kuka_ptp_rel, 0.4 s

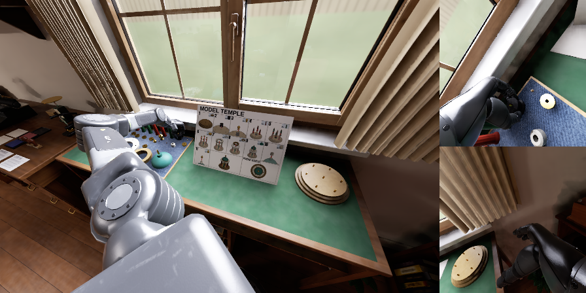R joints 69 50 -61 78 -78 42 -146, 627 -196 198, 1 80 -60, 100 -4 -4, 96, tips 15 -12 123, 21 106 124, 4 106 125, -13 107 122, -28 104 102. L joints 105 102 -127 60 116 -30 -38, 265 801 35, -5 15 -99, -95 -32 0, 24, tips 15 -26 124, 24 -65 126, 7 -66 125, -10 -40 64, -21 -39 57. Torso joints 271. Base. Head 54 41. Camera 70 70 586, 41 61 -68, 80 -59 -5

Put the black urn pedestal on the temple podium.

L: PTP_REL {A1 -2.09, A2 1.40, A3 6.35, A4 1.72, A5 -5.04, A6 -3.21, A7 3.15}
L: GRIP(8.8)
L: SET_index({index_x 0.0, index_y 1.3, index_z -0.2})
L: SET_middle({middle_x -0.9, middle_y 1.1, middle_z -0.1})
L: SET_ring({ring_x 0.1, ring_y 0.1, ring_z -3.6})
L: SET_little({little_x 0.5, little_y 0.0, little_z -1.7})
